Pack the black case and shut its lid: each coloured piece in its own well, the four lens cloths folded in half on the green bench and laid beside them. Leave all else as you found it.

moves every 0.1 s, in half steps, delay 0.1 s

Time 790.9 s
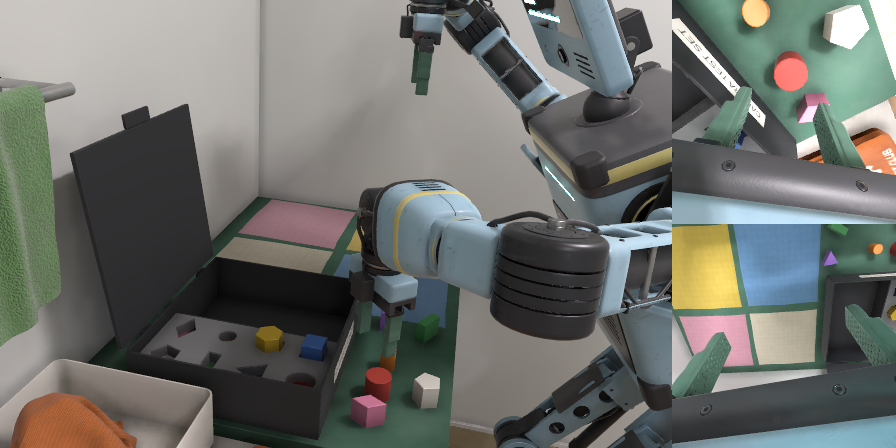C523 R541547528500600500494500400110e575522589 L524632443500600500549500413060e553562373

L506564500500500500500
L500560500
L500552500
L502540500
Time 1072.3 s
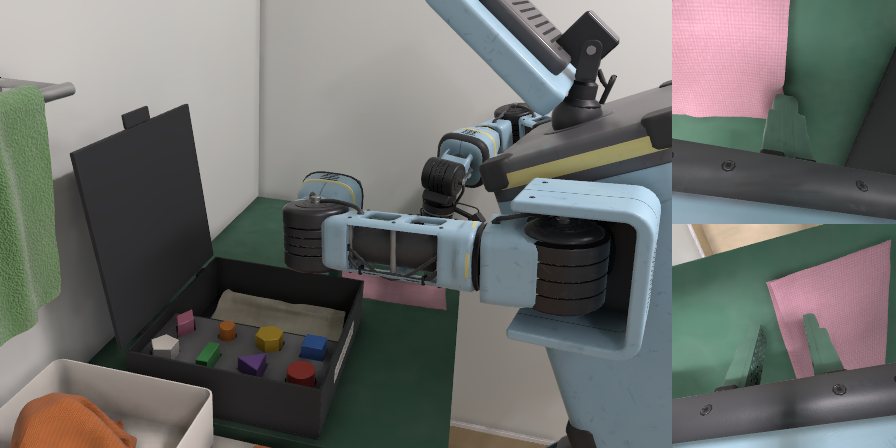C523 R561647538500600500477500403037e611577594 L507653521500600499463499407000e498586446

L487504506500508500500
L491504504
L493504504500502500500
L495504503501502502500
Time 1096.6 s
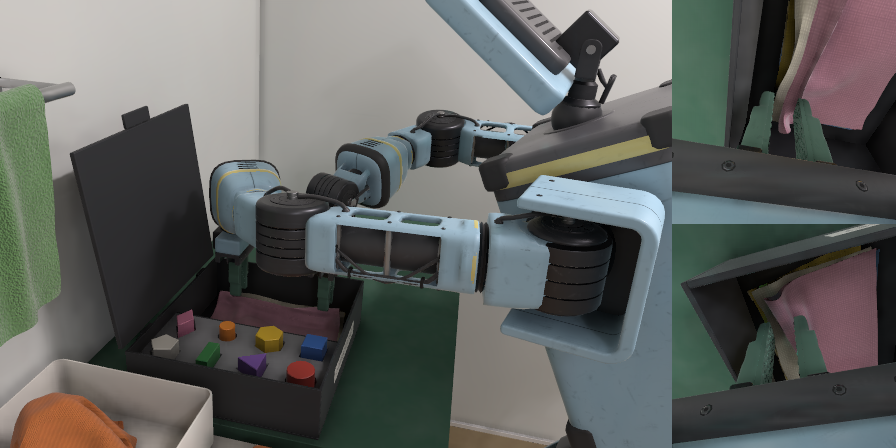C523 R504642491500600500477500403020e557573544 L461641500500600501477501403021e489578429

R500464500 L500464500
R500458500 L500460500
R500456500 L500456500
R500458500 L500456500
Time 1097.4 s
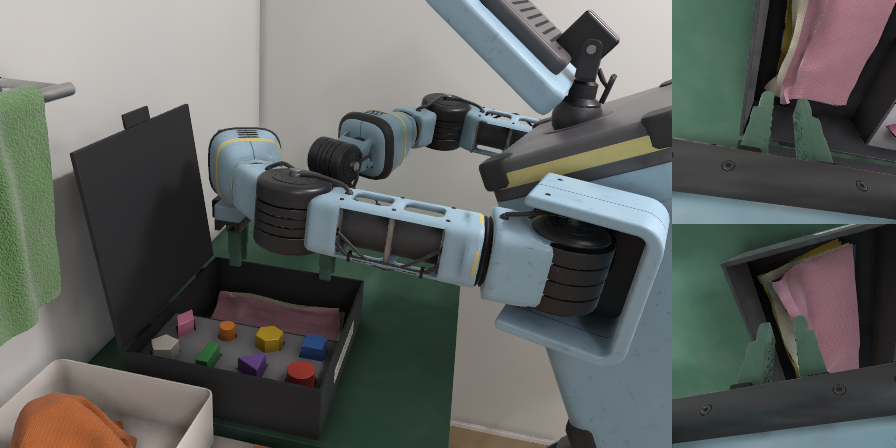C523 R503626491500600500477500403020e557565545 L461625500500600501477501403021e489570429

hold
hold
R505498506 L502502495497500499480
R511494517 L503502487
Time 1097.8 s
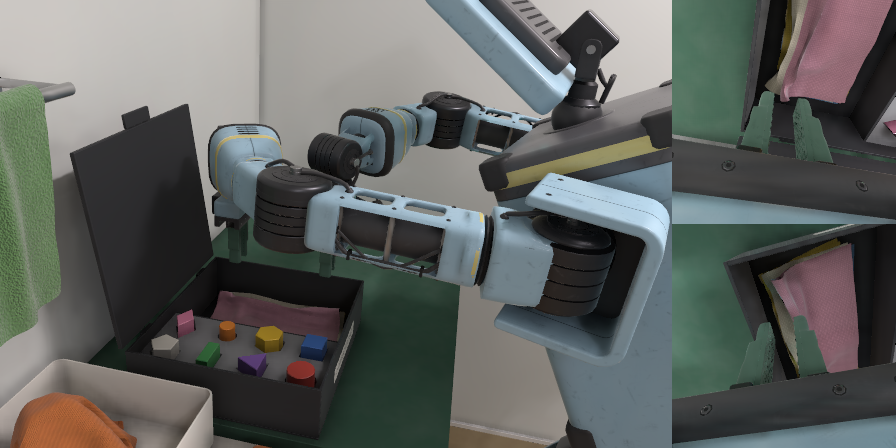C523 R504626491500600500477500403020e558565546 L461624500500600500477500403011e489570429

R516490528 L506502479498498501500
R519488535 L506504472496498502500
R521486539 L506504468
R523484542 L506506468496500500500e494492474
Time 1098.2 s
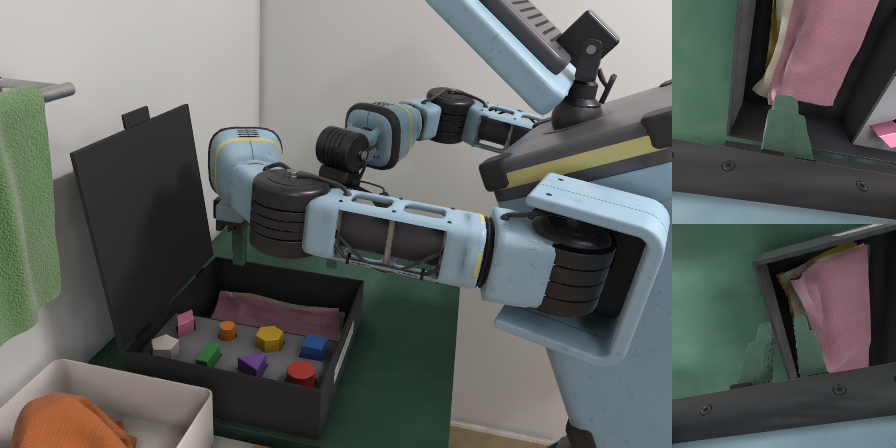C523 R508623498500600500477500403020e561563553 L463625495499600498478498402000e488570423

R526484543499498498500 L509508469496500500500
R527484540 L510510471496500500500
R530484539 L510512471496500500500
R533482535 L510514471
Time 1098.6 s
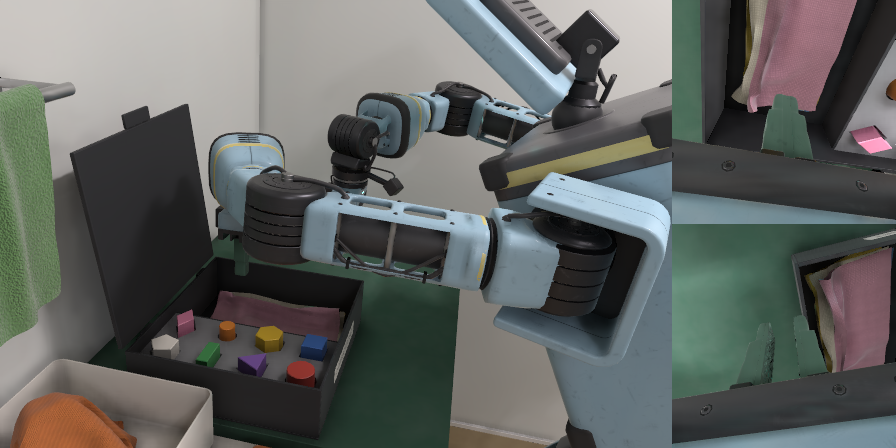C523 R513620507500600500478500402020e567561562 L465627488499600495478495403000e487569418

R534482532e529480532 L512518474498500501500
R535482530e532482533 L511522477498500501500
R538482528 L511524481
R538482528500500500500 L511524481497500499500
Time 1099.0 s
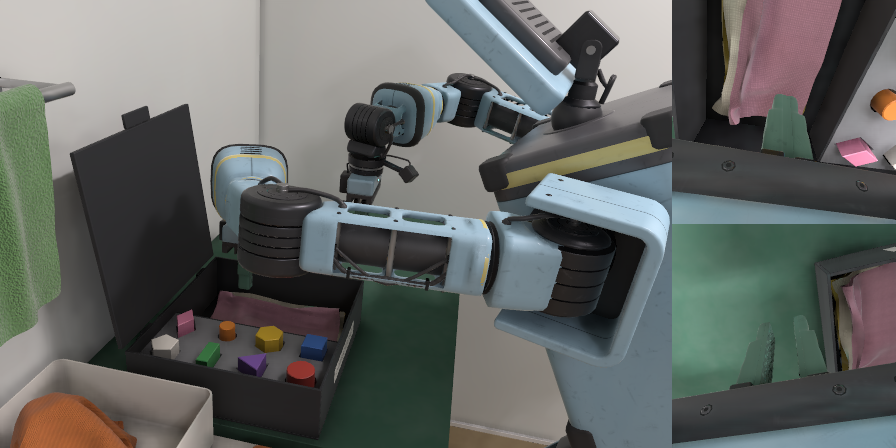C523 R521616514500600500478500402020e574558569 L467632483499600494478494403000e486571412

R538482528 L513524480
R540482527 L511524481498500501500
R540482527 L512526483498500501500
R538484528 L513528485
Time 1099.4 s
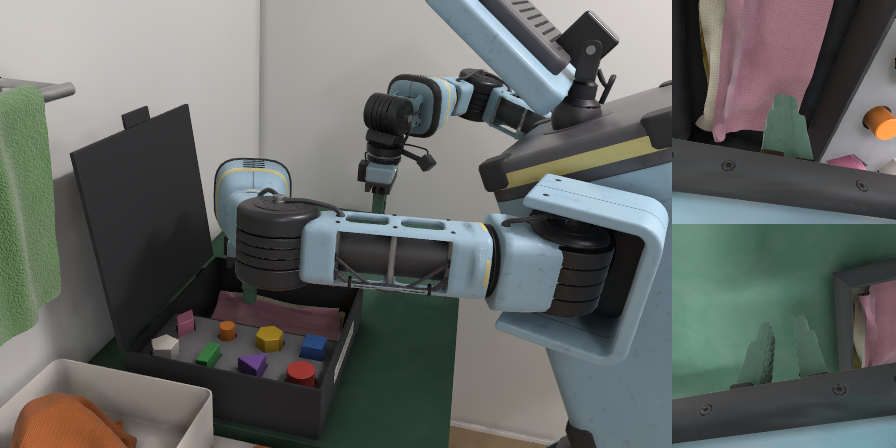C523 R529612520500600500478500402020e581557576 L470637479498600492478492403000e486573409

R538484528 L511528486498500501500
R537482526 L507528488
R538480528e541488524 L506530490
R538482528e542484522 L505532493
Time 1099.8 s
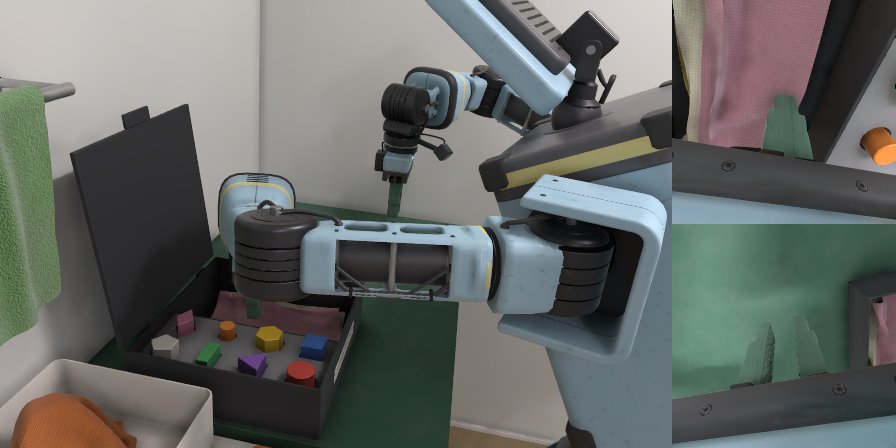C523 R538608526500600500478500402020e590555582 L472643477498600491478491403000e486576407

R535484525e538488519 L503528496
R530488521e533496517 L504526498
R524488517 L502520499
R517492512 L500514500
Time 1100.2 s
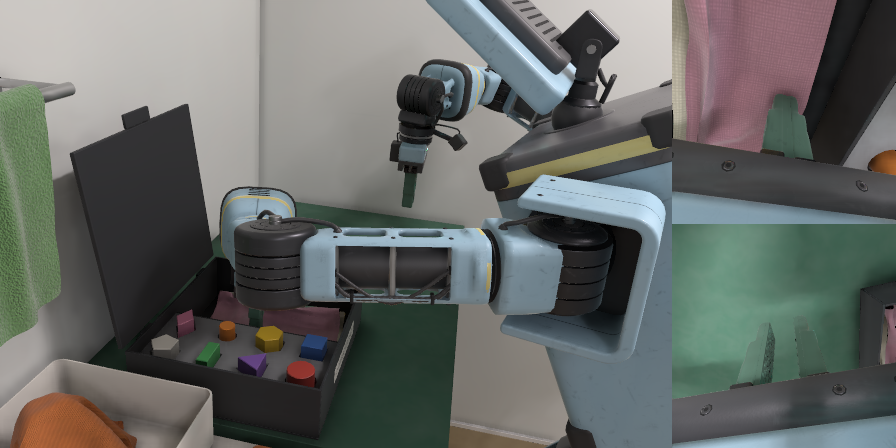C523 R544605531500600500478500402020e597553586 L472649476498600491478491403000e486579407

hold
R503500501 L500502500
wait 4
L500502500
hold
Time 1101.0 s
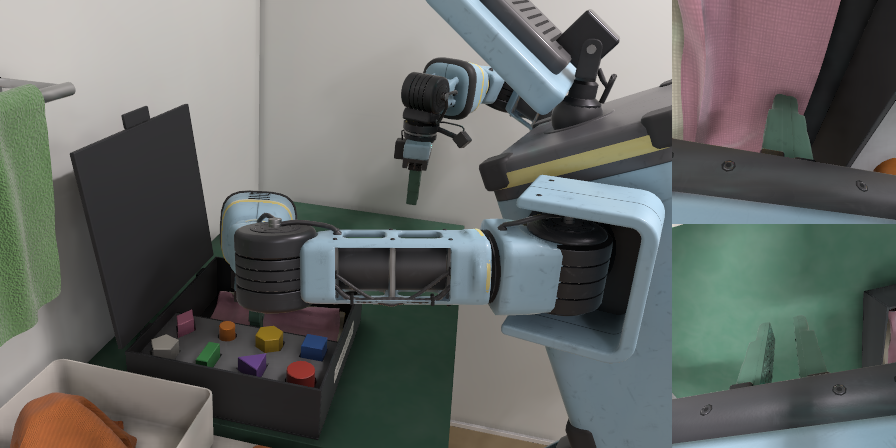C523 R545605531500600500478500402020e598553586 L472650476498600491478491403000e486579407

L500504500
hold
L500504500
hold
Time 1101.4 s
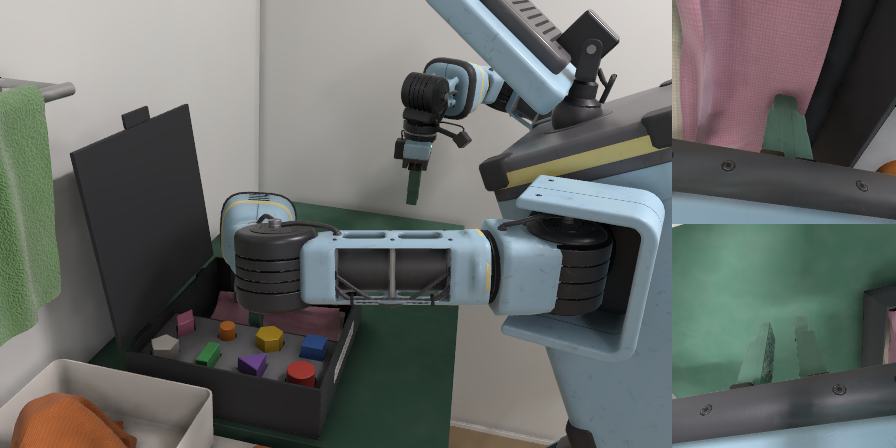C523 R545605531500600500478500402020e598553586 L472650476498600491478491403000e486580407

L499504498
hold
hold
L500502500
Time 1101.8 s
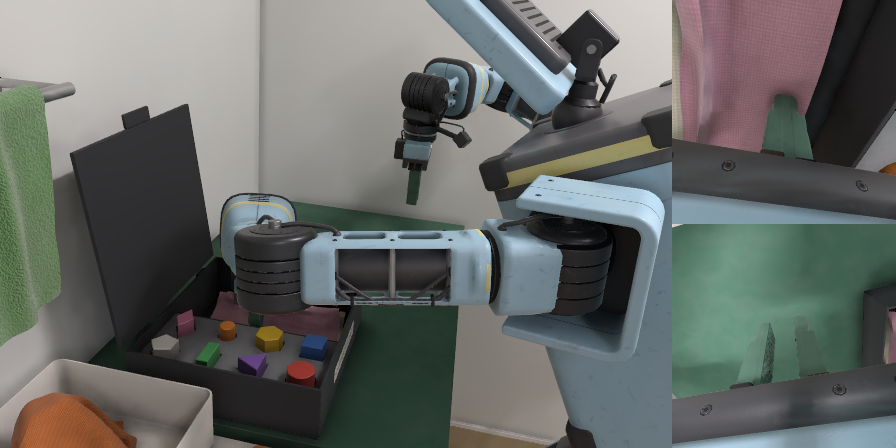C523 R545605531500600500478500402020e598553586 L472651476498600491478491403000e486580407

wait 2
L501502497
L500502496
L499502494
L498502492
L497502490
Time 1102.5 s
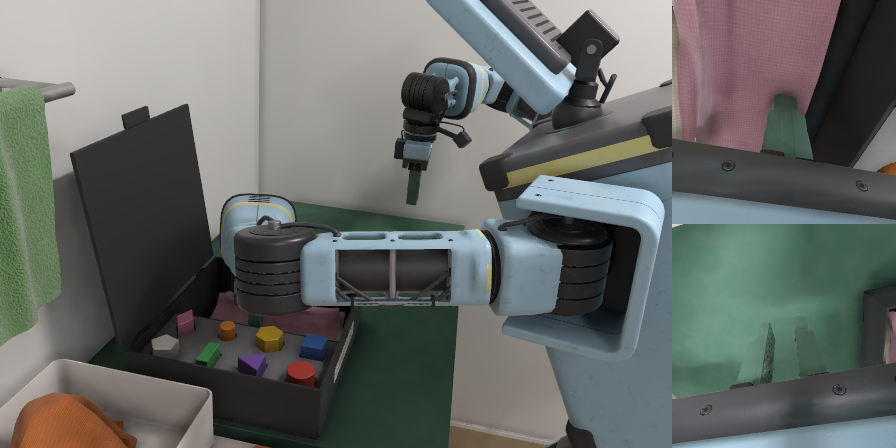C523 R545605531500600500478500402020e598553586 L472651475498600492478491403000e486580406

L497502490
L497502490
L497502490
L497502490
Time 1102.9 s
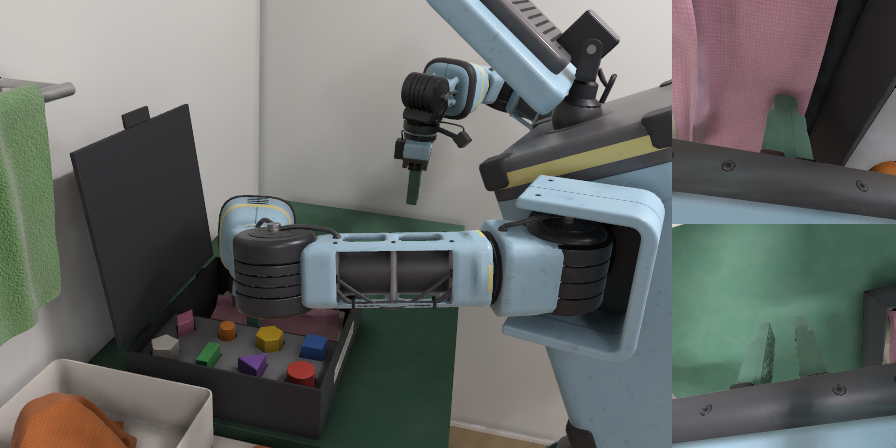C523 R545605531500600500478500402020e598553586 L472651473498600492478491403000e486580404

L497502490
L498502492499502498500
L497502495
hold
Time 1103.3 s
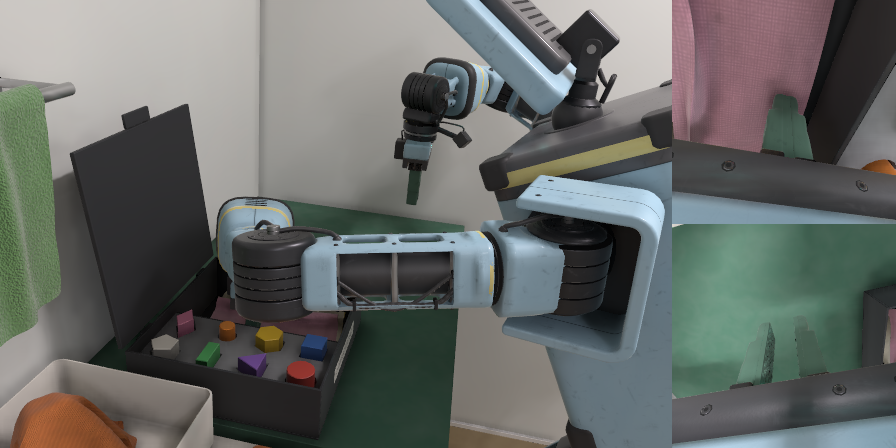C523 R545605531500600500478500402020e598553586 L471651472499600491477491403000e486580403

L499502498
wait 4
E509493
E532475
E563451
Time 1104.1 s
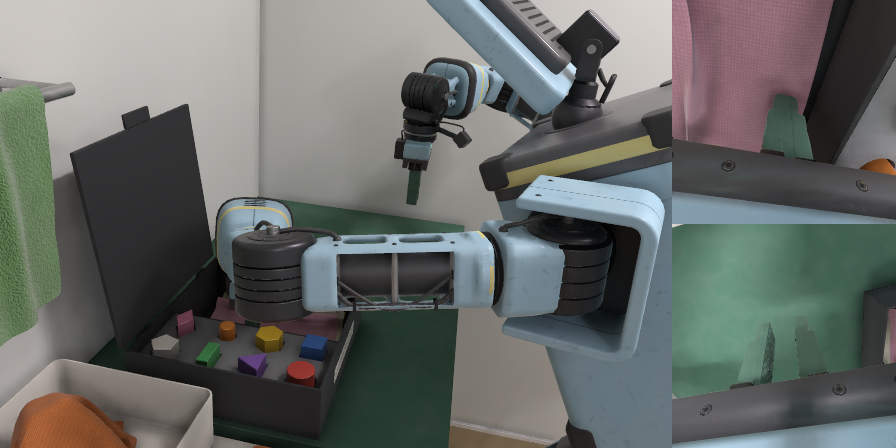C523 R545605531500600500478500402020e598553586 L471651472499600491477491403000e486580403

E586433
E590430
E570445
hold
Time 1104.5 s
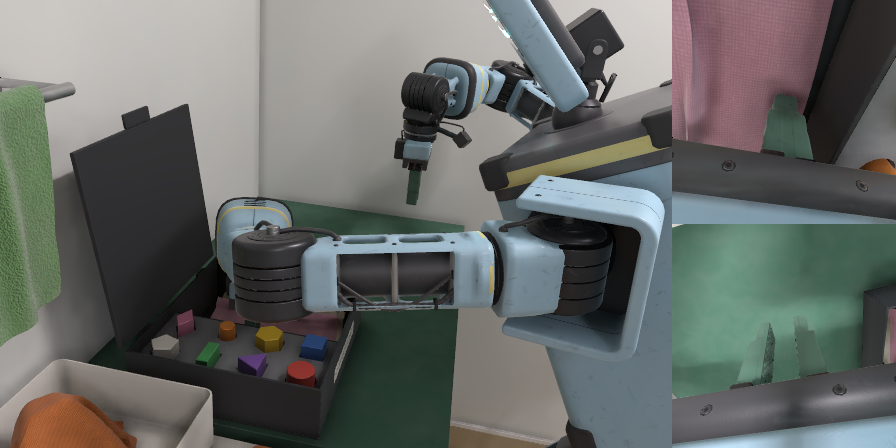C523 R545605531500600500478500402020e598553586 L471651472499600491477491403000e486580403

hold
hold
hold
hold
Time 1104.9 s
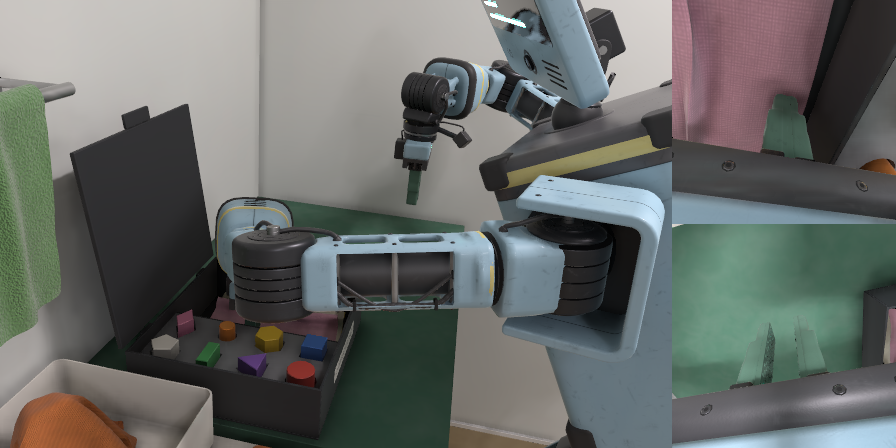C523 R545605531500600500478500402020e598553586 L471651472499600491477491403000e486580403

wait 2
L500488500
L500474502500500502500
L500456504
L500444504
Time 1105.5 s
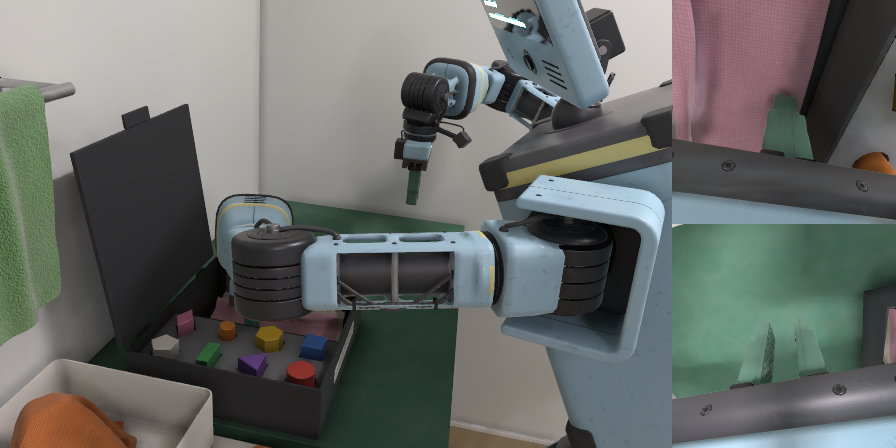C523 R545605531500600500478500402020e598553586 L471647472498600491478491403000e486578402

L500434504502498500500
L500434504504498500500
L500432506504500500500e500466496
L500434506502502498540e500466502
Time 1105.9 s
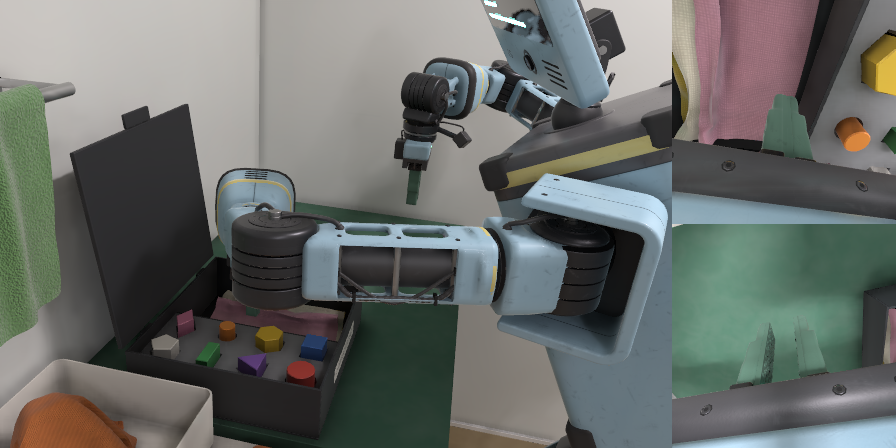C523 R545605531500600500478500402020e598553586 L471633472498600493478493403000e486571401

L498436504500506502540e502466500
L494440504498510504540
L492448502496518508540
L490458502492524512527
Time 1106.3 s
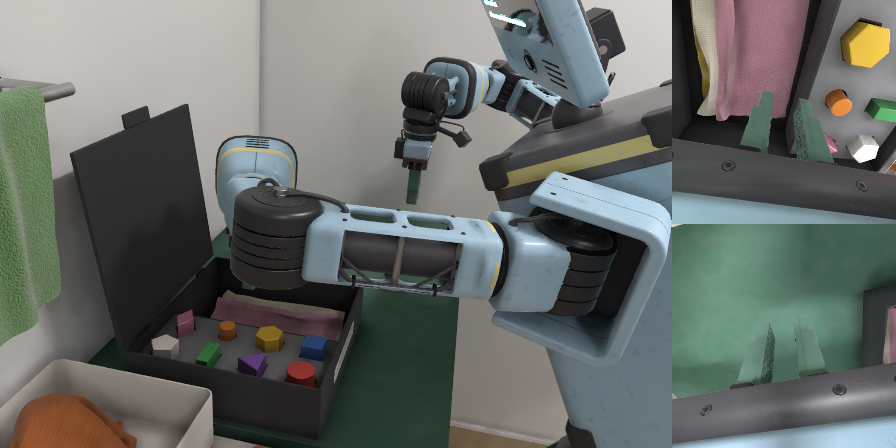C523 R545605531500600500478500402020e598553586 L471620473495600493473492404036e487565402

L488458502492526514500
L486456502490528514500
L488456502490528512500
L486456502492526514500
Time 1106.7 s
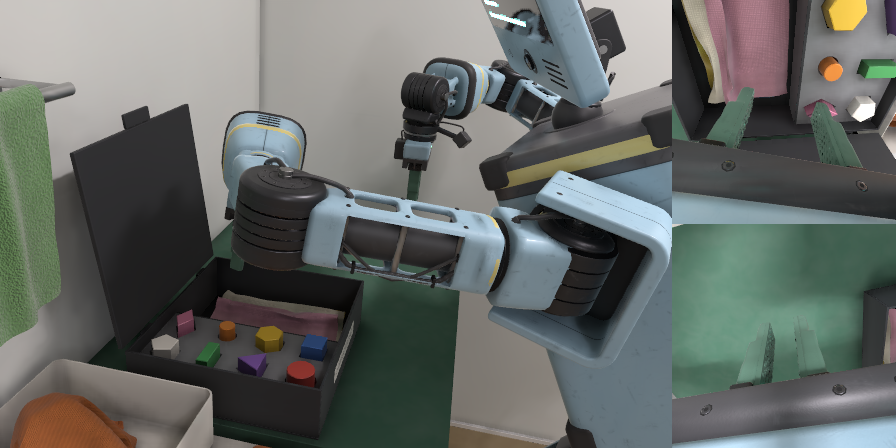C523 R545605531500600500478500402020e598553586 L468611474484598489455482412056e487560404

L486458502492526514500
L488456502492528514500
L488456502492528512500
L486456502492526514500e508468500
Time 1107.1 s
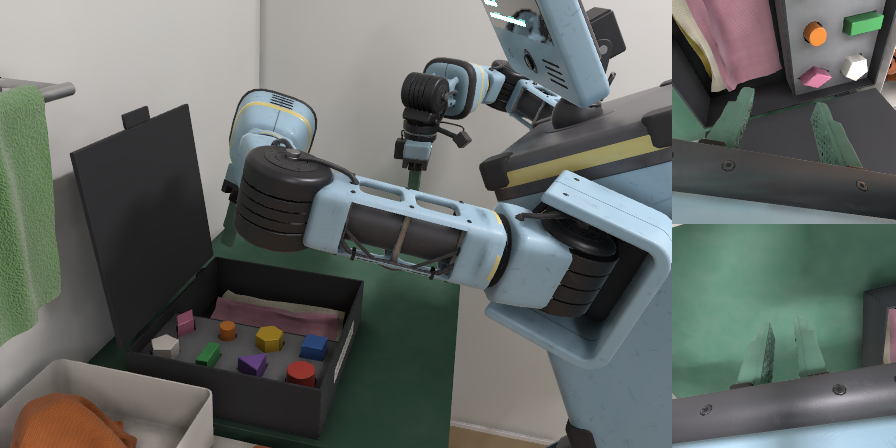C523 R545605531500600500478500402020e598553586 L465601474471595488441472424056e488555405

L486456504492526514500e508468502
L488456504490528514500
L488454504492528514500
L486460502492526512500
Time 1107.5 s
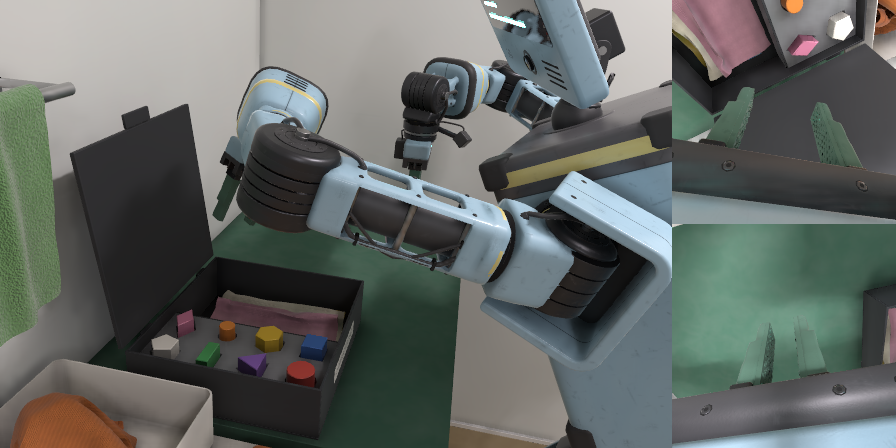C523 R545605531500600500478500402020e598553586 L463592475459591488431461439056e490549405

L484456502492526512500
L482454504492526514500
L480452504492528514500
L480452504492528514500
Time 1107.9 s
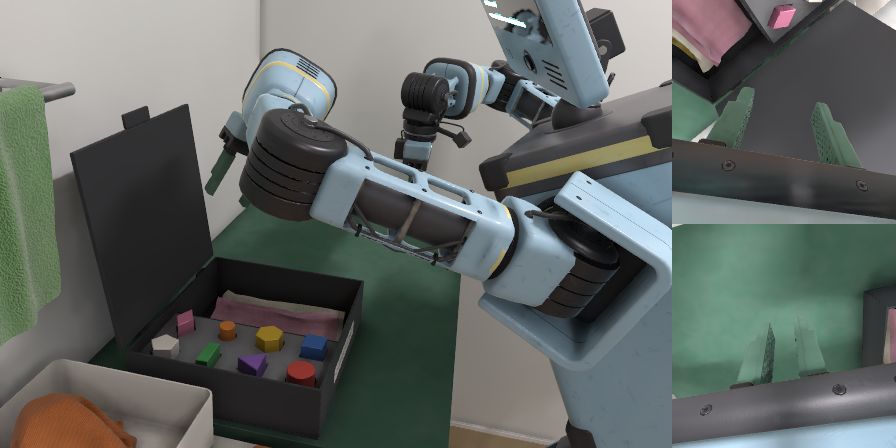C523 R545605531500600500478500402020e598553586 L459582475449586492424451456056e491545403

L480452502492526514500
L480454504490526514500
L478454504490528514500e510476490
L478452504492528514500e508482486
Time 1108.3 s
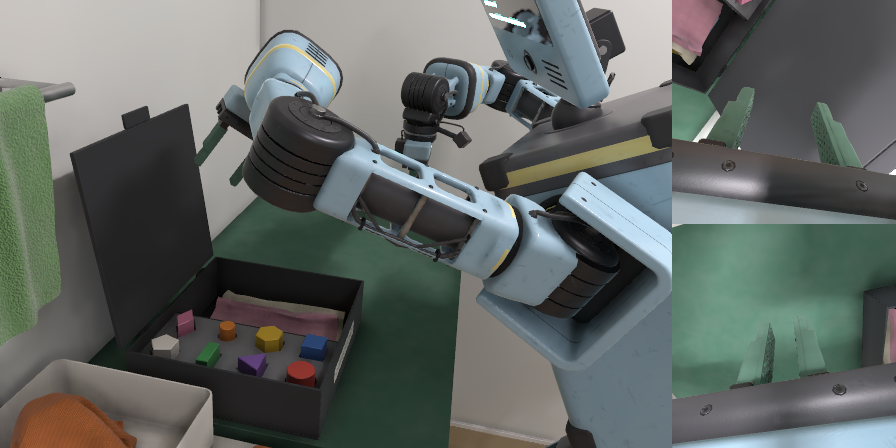C523 R545605531500600500478500402020e598553586 L455572476440580498423441476056e492541401

L478450504492526514500e506488486
L478454504492526512500e506488488
L478452504492528512500e508484486
L480454504492526514500
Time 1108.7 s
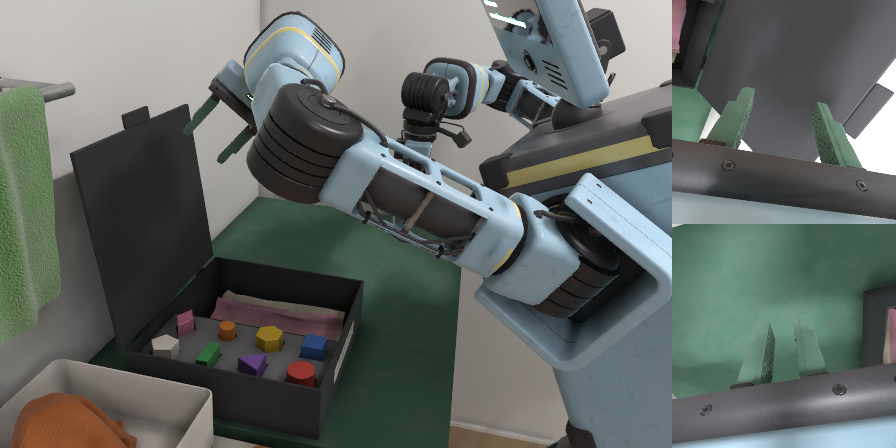C523 R545605531500600500478500402020e598553586 L450562477433574506426433495056e494538398

L482456504494524514500
L484462504494522510500
L488470504494516508500
L492480502496512506500
